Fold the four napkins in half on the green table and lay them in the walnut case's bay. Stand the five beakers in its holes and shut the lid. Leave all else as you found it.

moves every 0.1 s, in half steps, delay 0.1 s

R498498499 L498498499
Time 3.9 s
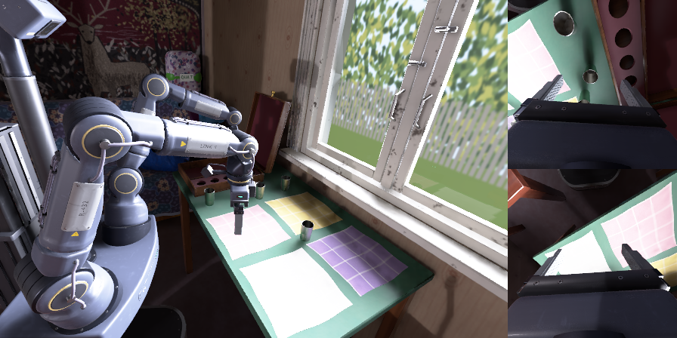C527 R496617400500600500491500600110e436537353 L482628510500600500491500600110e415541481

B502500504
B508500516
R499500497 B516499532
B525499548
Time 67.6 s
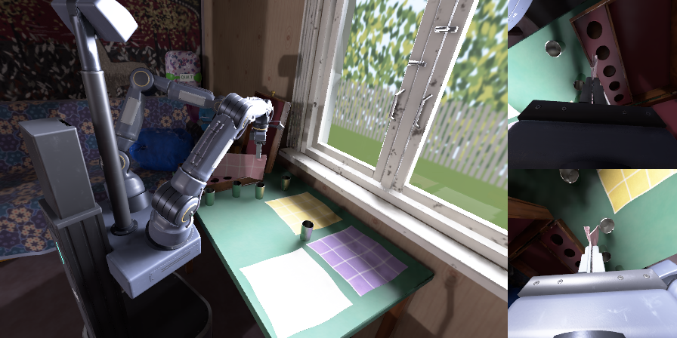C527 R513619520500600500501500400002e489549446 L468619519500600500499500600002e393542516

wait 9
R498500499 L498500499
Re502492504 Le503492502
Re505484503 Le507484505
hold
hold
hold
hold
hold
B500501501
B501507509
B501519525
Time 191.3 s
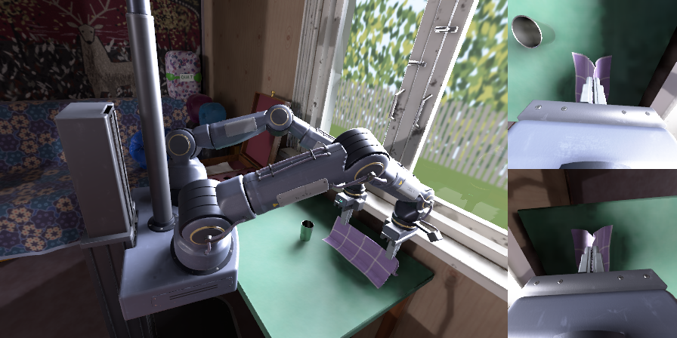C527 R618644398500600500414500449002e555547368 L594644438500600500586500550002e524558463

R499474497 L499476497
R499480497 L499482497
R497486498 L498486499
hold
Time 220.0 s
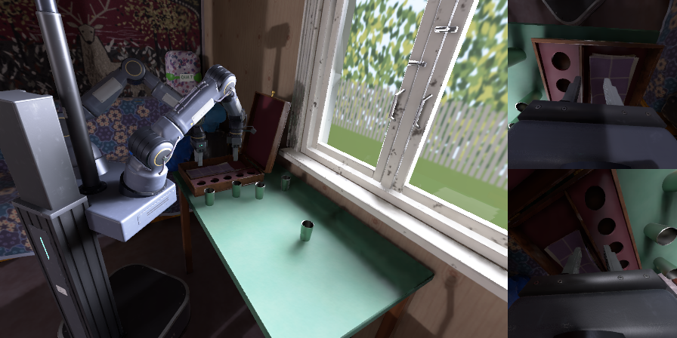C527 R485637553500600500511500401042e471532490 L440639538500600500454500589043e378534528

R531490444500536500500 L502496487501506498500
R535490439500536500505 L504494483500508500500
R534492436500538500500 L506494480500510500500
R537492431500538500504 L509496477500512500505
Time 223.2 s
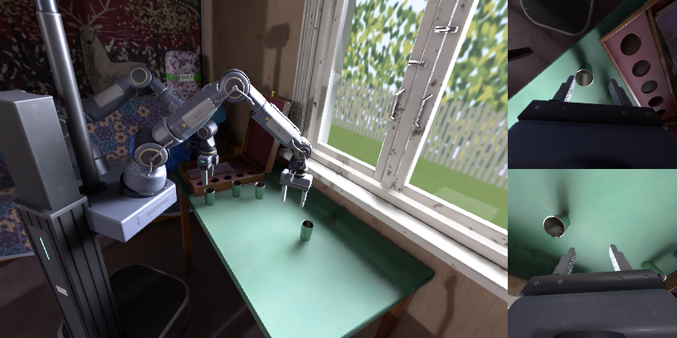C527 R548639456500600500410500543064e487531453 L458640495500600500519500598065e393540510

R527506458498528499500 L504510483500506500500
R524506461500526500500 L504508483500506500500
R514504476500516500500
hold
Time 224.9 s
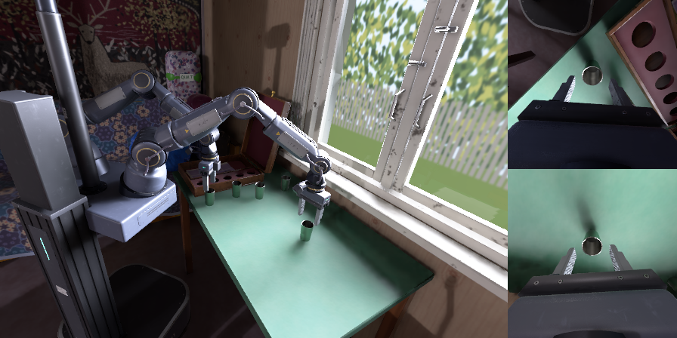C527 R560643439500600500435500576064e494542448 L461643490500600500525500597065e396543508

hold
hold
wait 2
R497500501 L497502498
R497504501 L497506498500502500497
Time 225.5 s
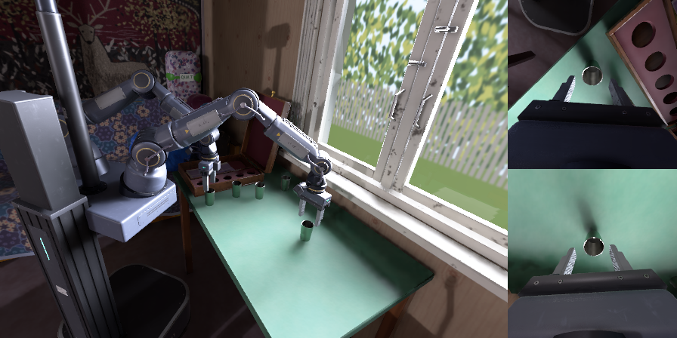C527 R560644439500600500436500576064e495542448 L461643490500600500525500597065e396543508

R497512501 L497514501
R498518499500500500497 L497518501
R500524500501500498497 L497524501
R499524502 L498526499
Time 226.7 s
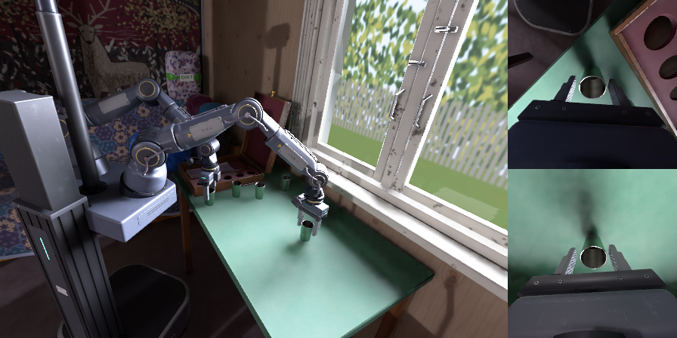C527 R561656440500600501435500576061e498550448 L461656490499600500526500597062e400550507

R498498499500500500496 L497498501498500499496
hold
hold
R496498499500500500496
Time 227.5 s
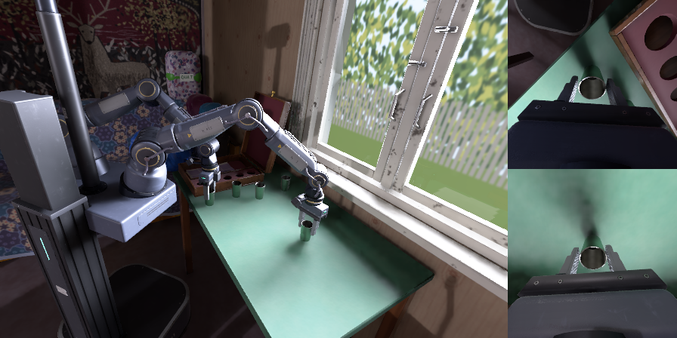C527 R561656440500600500436500576049e498550449 L461656490500600500526500597054e400550508

hold
R497498501500500500496 L498500499500500500496
hold
R496496499500500500496 L498500499500500500496
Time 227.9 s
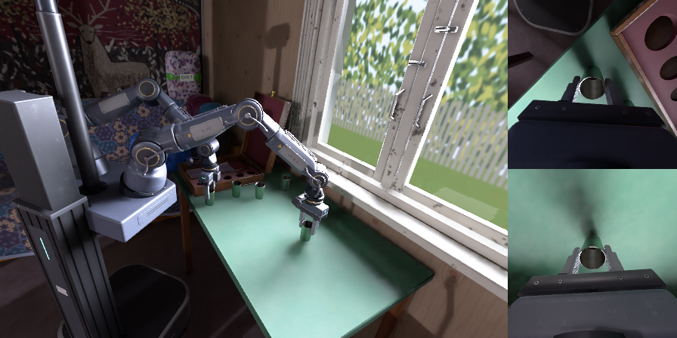C527 R561656440500600500436500576045e498550449 L461656490500600500526500597046e400550508

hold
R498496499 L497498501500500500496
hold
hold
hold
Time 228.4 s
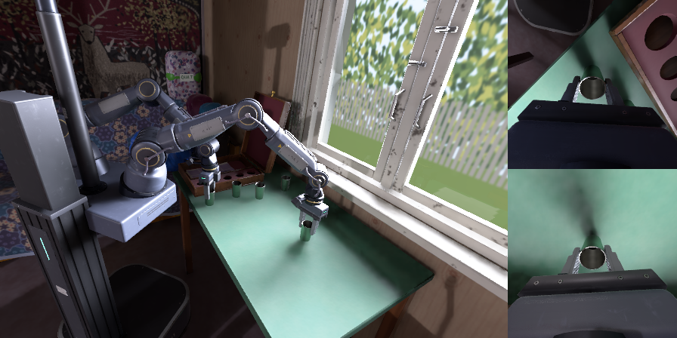C527 R561656440500600500436500576045e498550449 L461656490500600499526501597045e400550508

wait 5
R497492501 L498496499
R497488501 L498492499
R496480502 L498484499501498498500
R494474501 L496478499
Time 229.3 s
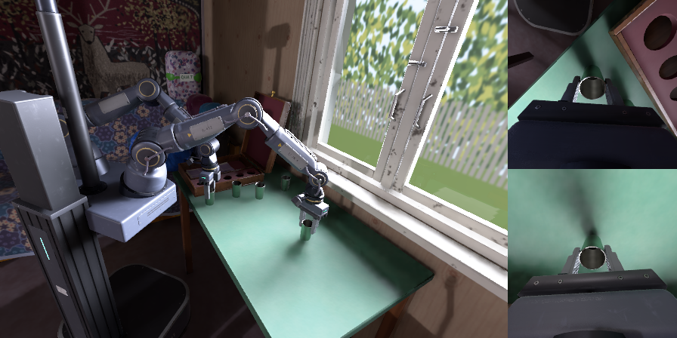C527 R561655440500600500436500576045e498549449 L461655490500600500526500597045e400550508

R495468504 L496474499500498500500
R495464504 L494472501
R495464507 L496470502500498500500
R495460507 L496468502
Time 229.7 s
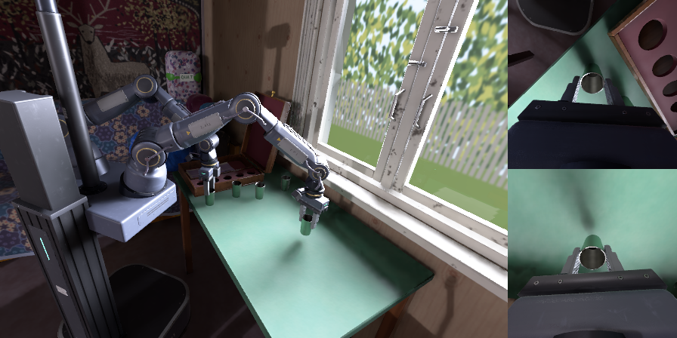C527 R560649441500600500435500576045e496545449 L460650490500600500524500597046e398547508

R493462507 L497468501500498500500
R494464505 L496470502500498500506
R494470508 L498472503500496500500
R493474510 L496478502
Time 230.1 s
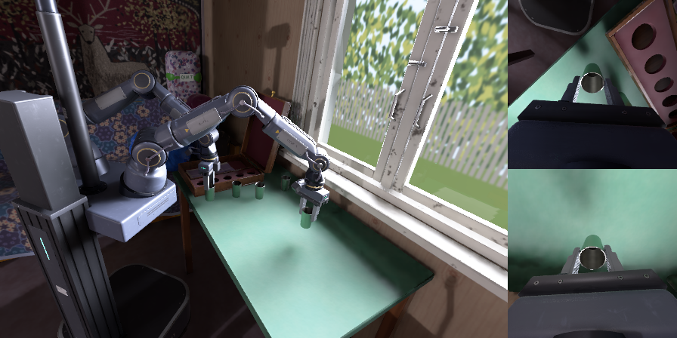C527 R559642442500600500436500576045e494541450 L460644491500600500523500597045e396543508

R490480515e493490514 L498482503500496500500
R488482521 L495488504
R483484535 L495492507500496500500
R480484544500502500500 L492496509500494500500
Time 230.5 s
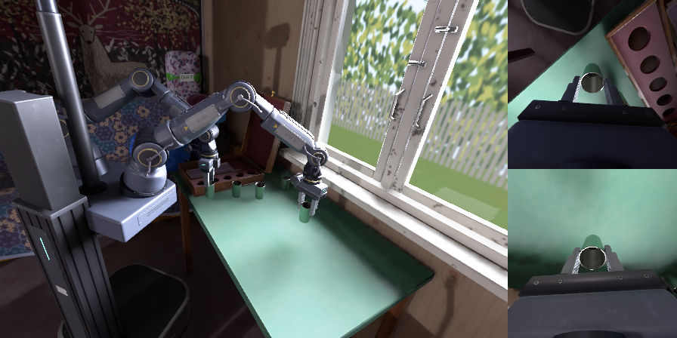C527 R558638446500600500436500576045e492538452 L460641492500600500521500598045e395541508

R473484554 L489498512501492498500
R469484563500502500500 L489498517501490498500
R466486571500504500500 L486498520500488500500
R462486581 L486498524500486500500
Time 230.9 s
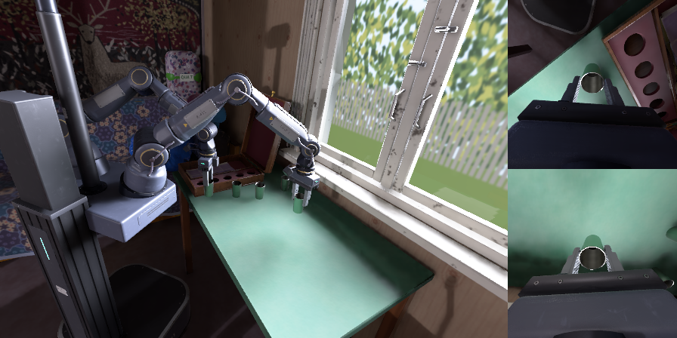C527 R551635460500600500437500578045e487532458 L458641496500600500513500599045e393540510

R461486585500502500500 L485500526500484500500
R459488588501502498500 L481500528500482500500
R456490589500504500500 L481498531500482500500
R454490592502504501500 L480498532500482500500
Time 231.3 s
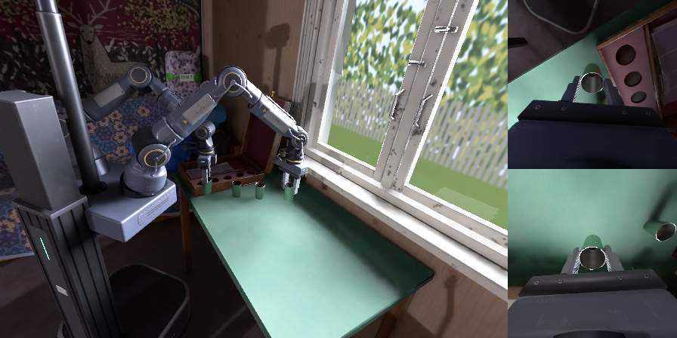C527 R545634476500600500438500579045e483528464 L455642501500600500503500600045e392538512

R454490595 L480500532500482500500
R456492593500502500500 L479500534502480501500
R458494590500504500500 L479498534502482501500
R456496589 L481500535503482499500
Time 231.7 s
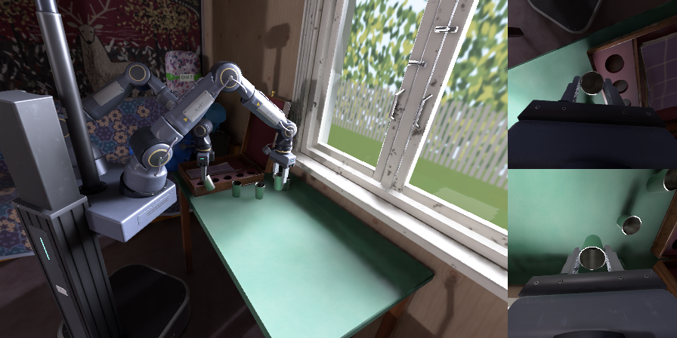C527 R536632495500600500440500580045e478526471 L452642507500600499489501599046e389537515

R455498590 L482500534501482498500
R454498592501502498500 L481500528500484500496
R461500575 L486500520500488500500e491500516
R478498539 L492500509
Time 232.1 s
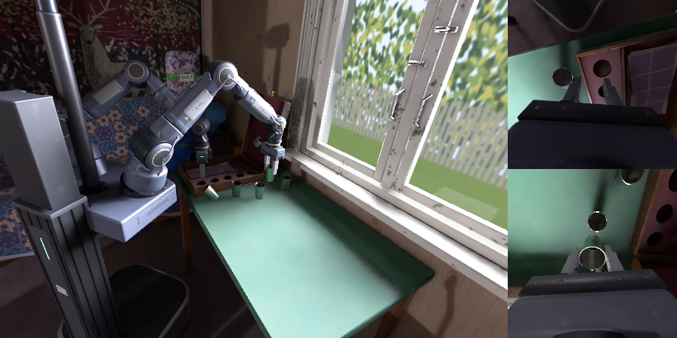C527 R526633515500600500442500581045e472526482 L448642514500600500477500597041e386535519

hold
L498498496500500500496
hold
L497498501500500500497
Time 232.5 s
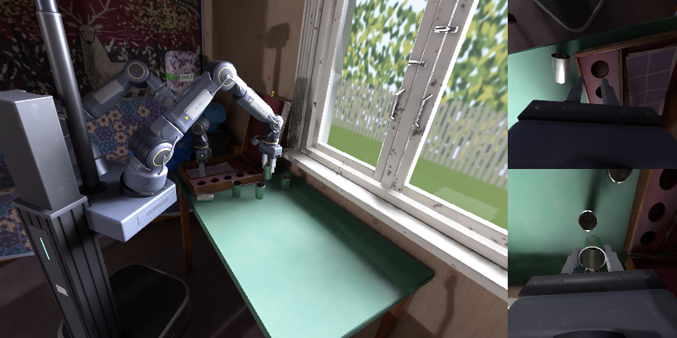C527 R525633516500600500442500581045e472527482 L448642514500600500476500597033e386535519

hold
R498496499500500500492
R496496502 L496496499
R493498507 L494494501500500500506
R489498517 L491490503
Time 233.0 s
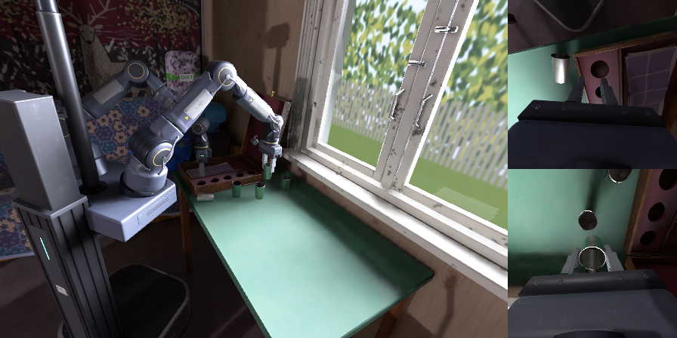C527 R525633516500600500442500581045e472527482 L448642515500600500476500597030e386535519

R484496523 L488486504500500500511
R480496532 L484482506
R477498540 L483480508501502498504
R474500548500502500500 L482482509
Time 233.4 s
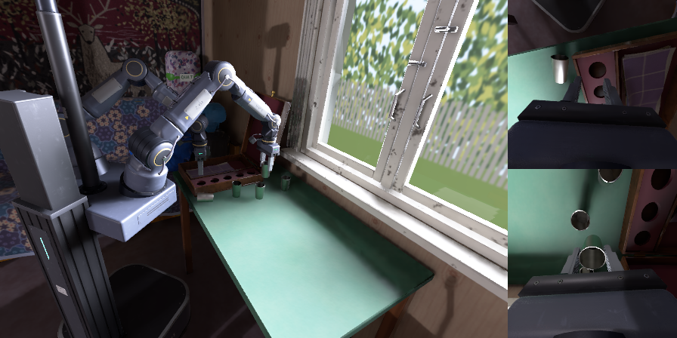C527 R523633521500600500442500581044e471527485 L446639516500600500476500597041e383533520

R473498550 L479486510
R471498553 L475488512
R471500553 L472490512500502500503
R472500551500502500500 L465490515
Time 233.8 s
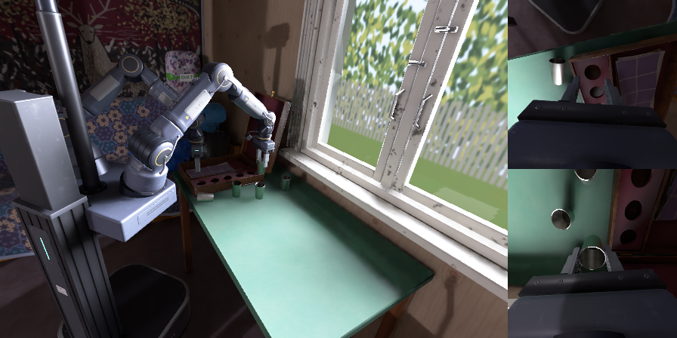C527 R517633533500600500442500582044e467530491 L441636518501600500477500597048e378529521

R473500550 L456490518
R477500540 L448490523
R478502536 L441490525500502500504
R484502528501502498500 L438492528
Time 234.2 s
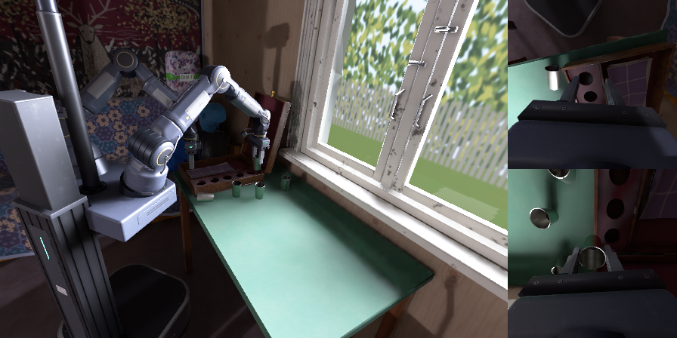C527 R512634542500600500443500582044e465532496 L432635522501600500478500598052e371524524

R487504523 L438492528500502500500
R486508520 L434492530502502501500
R488512518 L434492530501502503500
R489514517500502500500 L435494528499502502500
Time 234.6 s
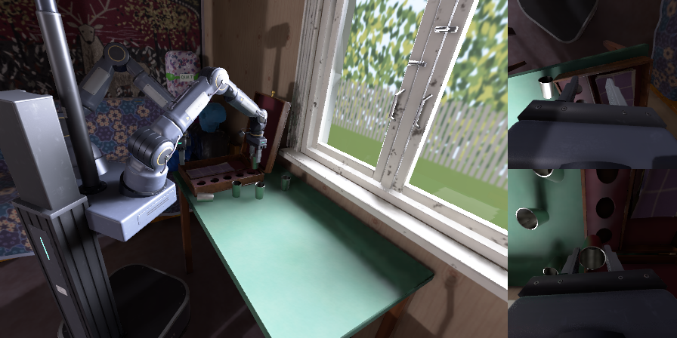C527 R509636547500600500444500583044e464534499 L419633528500600500480500598052e361520527

R489516517 L437494525500502500503
R490518515 L441494523500502500500
R491516513 L445494523500502500500
R492514512 L452496521500502500500
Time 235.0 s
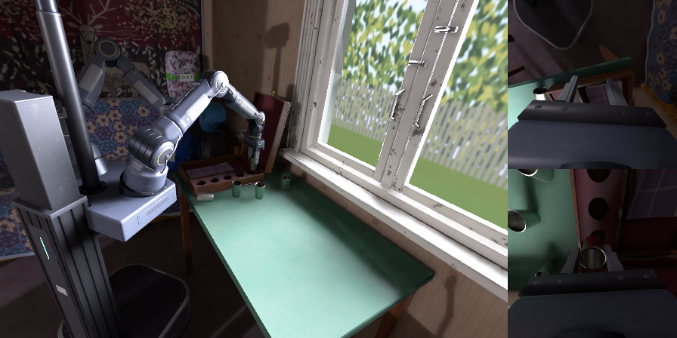C527 R508639550500600500445500583044e464537502 L408632533500600500481500598055e354517528

R492512509 L460496516
R495508507 L470496511
R498504503500502500500 L481498506
R497502501 L488498504
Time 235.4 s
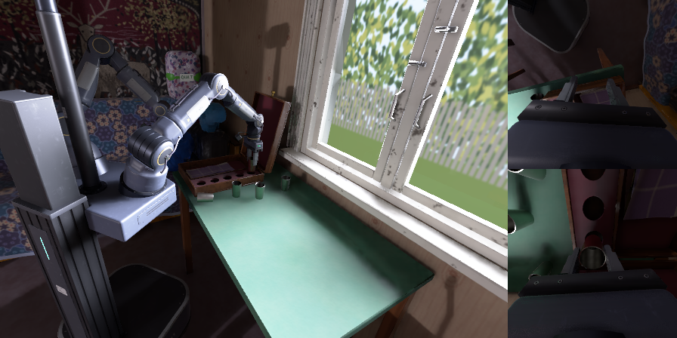C527 R507642553500600500445500583044e464539503 L400632537500600500482500598055e347516529

hold
hold
hold
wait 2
R499498497
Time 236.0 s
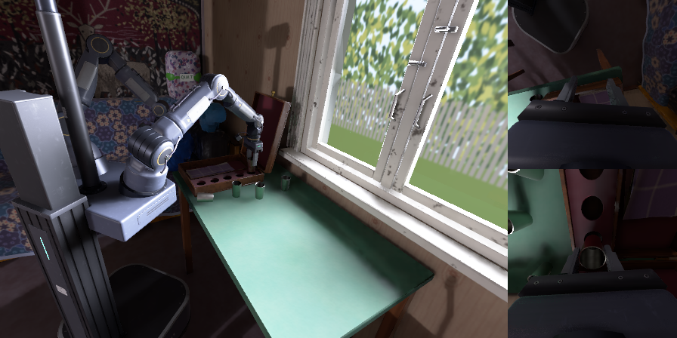C527 R506643553500600500445500584044e464540504 L399632537500600500482500598055e346515529

hold
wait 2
R498500499
R498502499
R498506499
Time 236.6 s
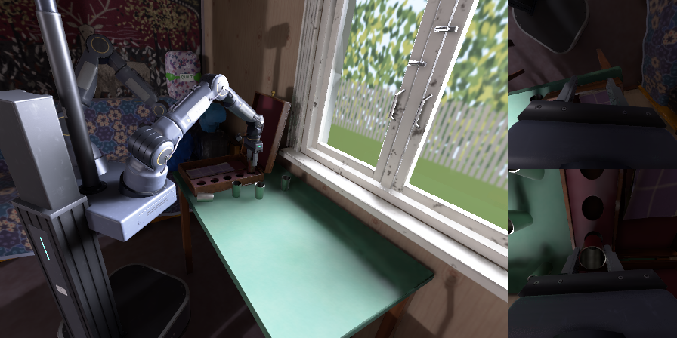C527 R507643553500600500445500584044e464540504 L399632537500600500482500598055e346515529

R498508499
R498510499
R498512499
R498514499
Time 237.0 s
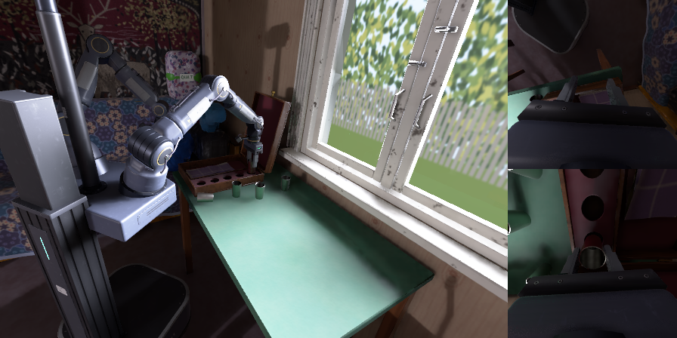C527 R507645553500600500445500584044e464541504 L399632537500600500482500598055e346515529

R498516499
R498516499
R498516499
R498512499
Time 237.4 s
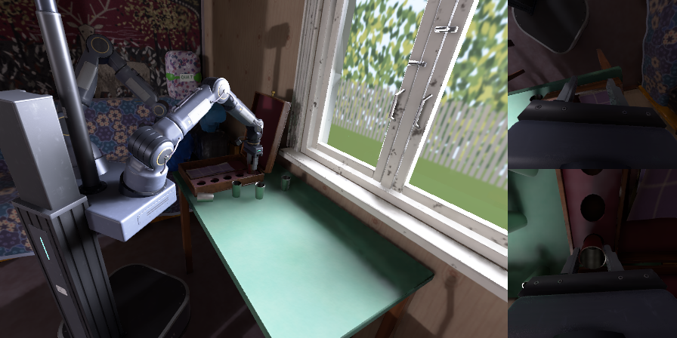C527 R507649553500600500445500584044e465544505 L399632537500600500482500598055e346515529

R497510498
R497510498
R498510499
R498506499
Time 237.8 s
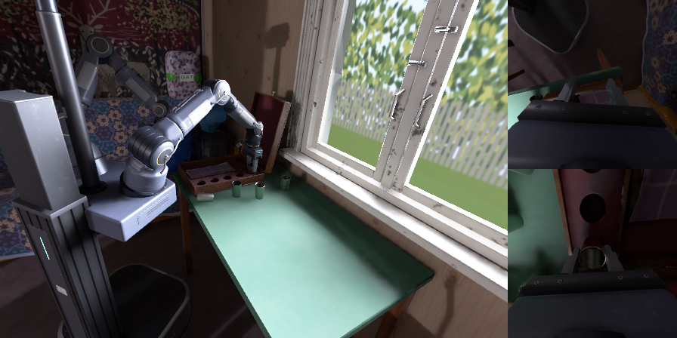C527 R507652553500600500445500584044e465545506 L399632537500600500482500598055e346515529

R498506499
R498506499
R498506499
hold
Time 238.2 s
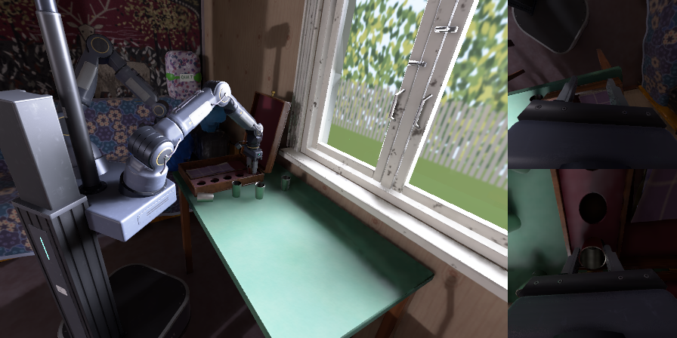C527 R507654553500600500445500584044e466547507 L399632537500600500482500598055e346515529

R497504498
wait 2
R497502498502500501514
R497500498
hold
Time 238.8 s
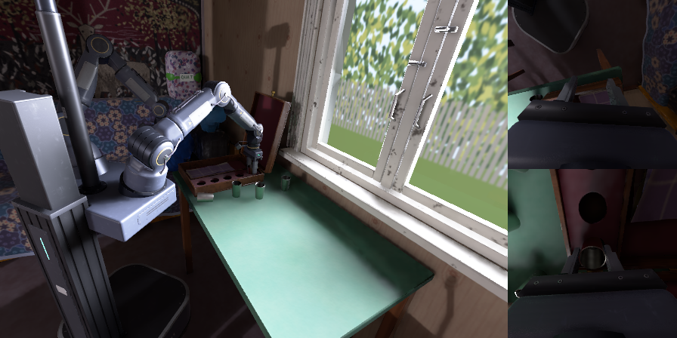C527 R507654553500600500445500584045e466547506 L399632537500600500482500598055e346515529

hold
R498494499
R498488499
R498480499
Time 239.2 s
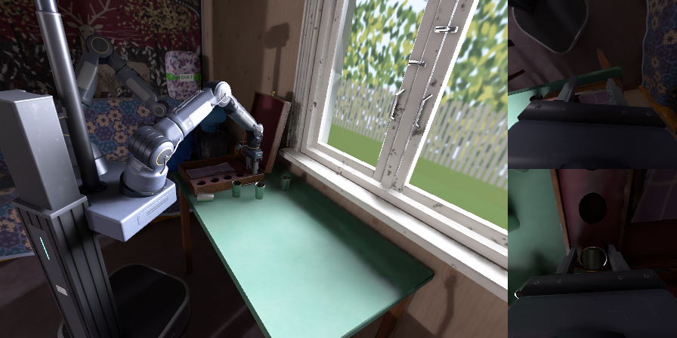C527 R507654553500600500445500584058e466547506 L399632537500600500482500598055e346515529

R497474498
R498470496
R498468496
R501468496
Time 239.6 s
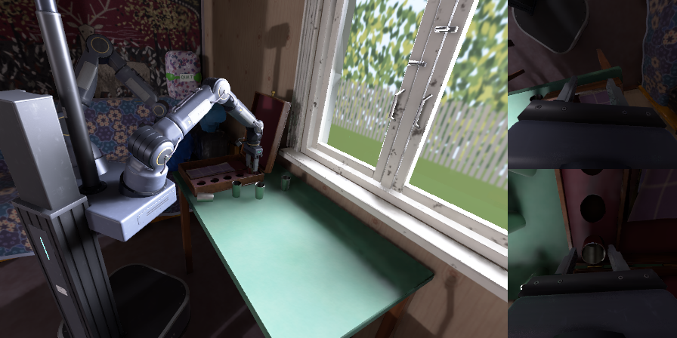C527 R507649552500600500445500584058e465544505 L399632537500600500482500598055e346515529

R501468496
R501474496
R501478496
R503486492
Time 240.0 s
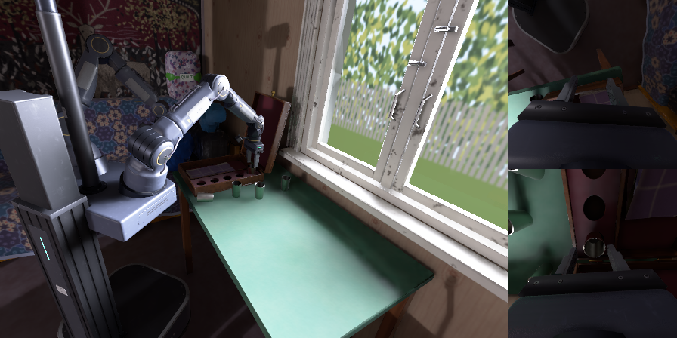C527 R507643552500600501445499584058e465540503 L399632537500600500482500598055e346515529

R506490485
R513492475
R520492468
R524492461
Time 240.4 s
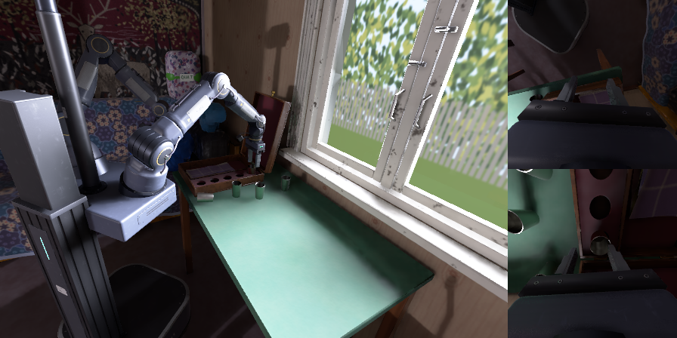C527 R509642548500600500445500584058e465538501 L399632537500600500482500598055e346515529

R528492456498500499503
R531492451
R532494449500500500500
R534494450
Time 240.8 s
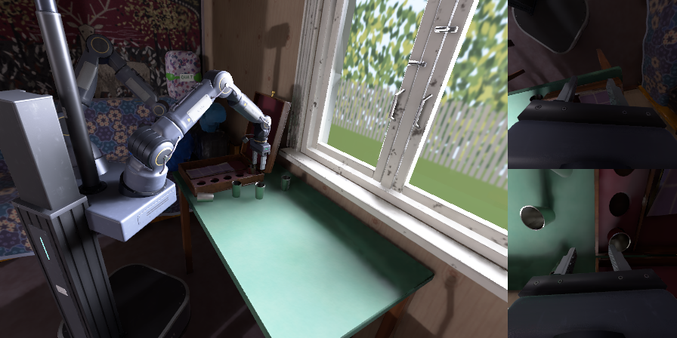C527 R516641539500600500445500584061e468536497 L399632537500600500482500598055e346515529

R533494452
R529496457
R530496460
R525496466
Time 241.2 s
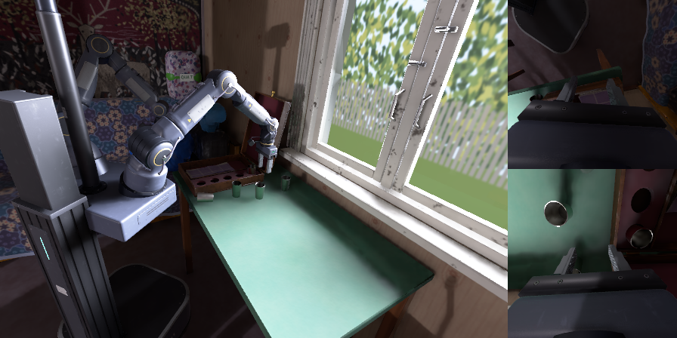C527 R523640530500600500445500584061e472535492 L399632537500600500482500598055e346515529

R521496476
R521498483
R524500490
R528502498
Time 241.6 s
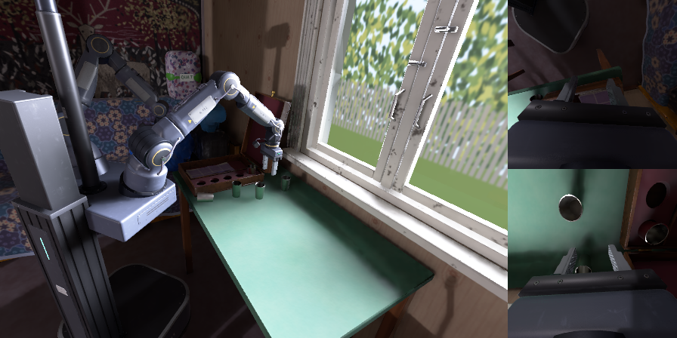C527 R528640526500600500445500584061e475535489 L399632537500600500482500598055e346515529

R533502501500500500503
R537504503
R540504505
R543506508
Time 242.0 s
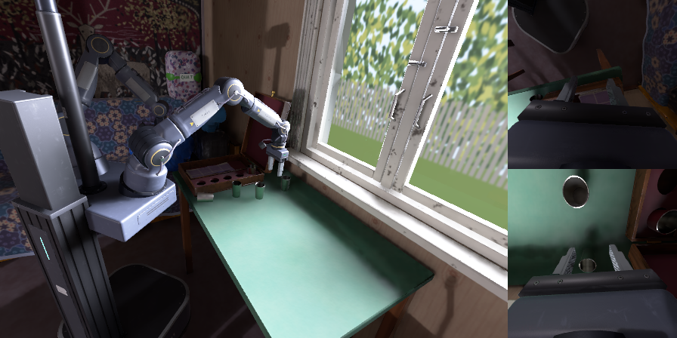C527 R536641526500600500445500584064e479540489 L399632537500600500482500598055e346515529

R542506509
R540506508
R536504510
R532502510
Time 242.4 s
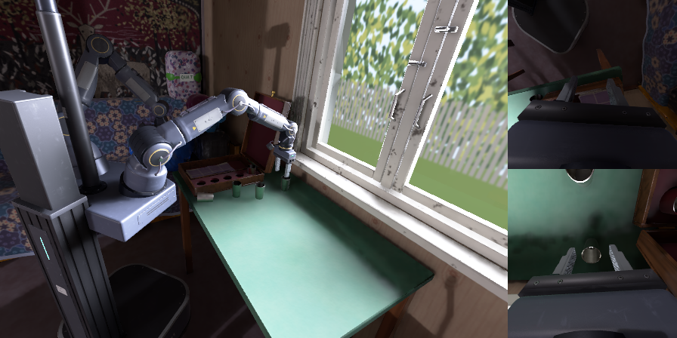C527 R545643528500600500445500584064e484550490 L399632537500600500482500598055e346515529

R526502508
R518502505
R511502502
hold
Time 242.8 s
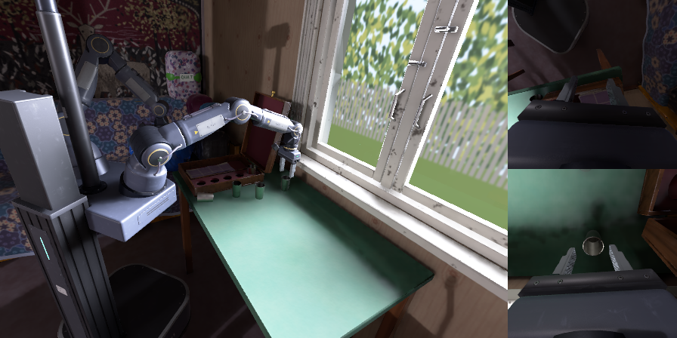C527 R550644530500600500445500584064e487558491 L399632537500600500482500598055e346515529

hold
R498496499
R498496499
hold
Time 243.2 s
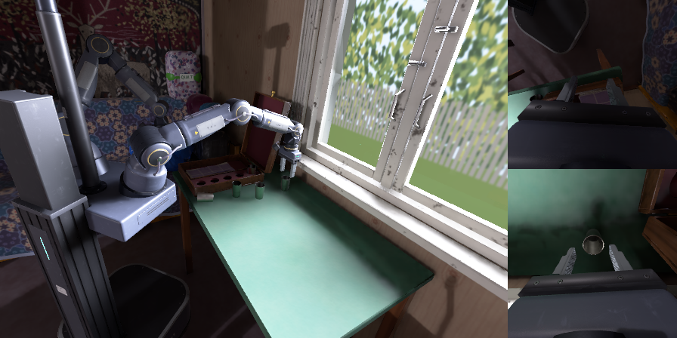C527 R551644530500600500445500584064e487560491 L399632537500600500482500598055e346515529

R497502498
R498504499
R496512499
R496518499500500500497
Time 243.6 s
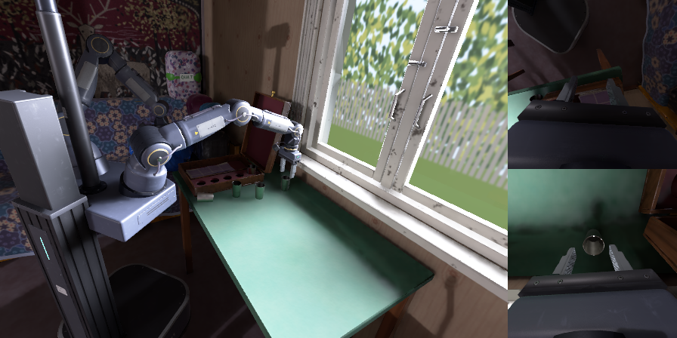C527 R551645530500600500445500584064e487560491 L399632537500600500482500598055e346515529

R496522499
R498524499
R498526499
R497526498501500498497
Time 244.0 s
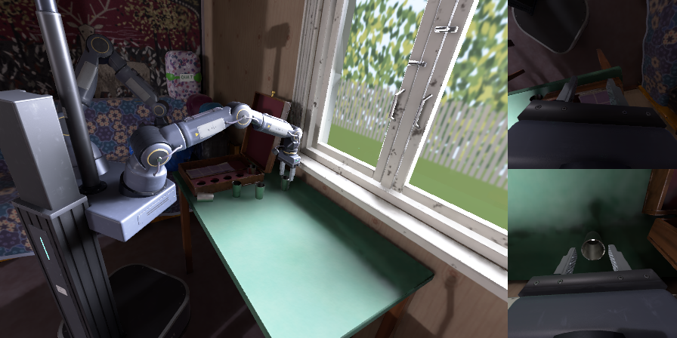C527 R550650530500600500445500584061e488563492 L399632537500600500482500598055e346515529

R496524499
R496520499
R497514501
R498508499
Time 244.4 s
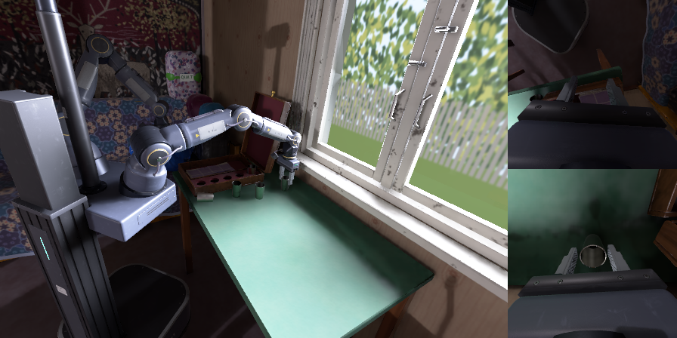C527 R550655530500600500445500584058e488566492 L399632537500600500482500598055e346515529

hold
hold
R497498501500500500492
hold
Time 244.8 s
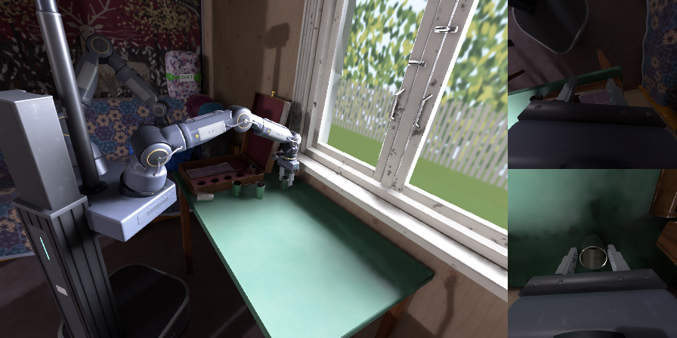C527 R550656530500600500445500584058e488567492 L399632537500600500482500598055e346515529

hold
hold
hold
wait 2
R497496498500500500492
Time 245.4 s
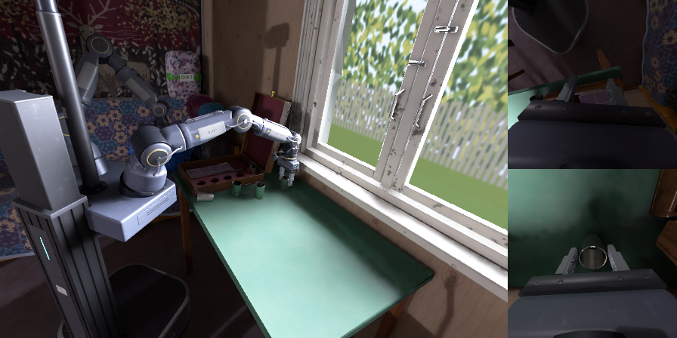C527 R550656531500600500445500584051e488567492 L399632537500600500482500598055e346515529

hold
R497496498500500500492
R498496499
hold
